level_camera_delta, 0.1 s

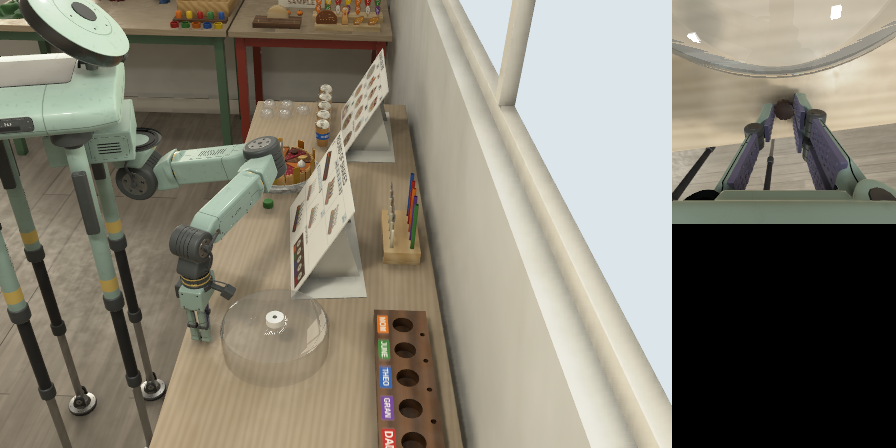R -287 1018 1040, 0 100 0, -19 0 -98, 22. Base. Camera 1045, 1 57 82, 100 -2 0

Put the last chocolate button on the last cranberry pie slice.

R499470511500502500498
